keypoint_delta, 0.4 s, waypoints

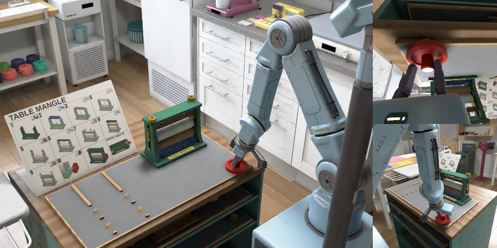R 156 961 1307, -27 94 20, -60 0 -80, 38. Base. Camera 1005, -1 52 85, 100 2 0

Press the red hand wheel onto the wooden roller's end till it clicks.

R501506501500500500500500500 B500500500
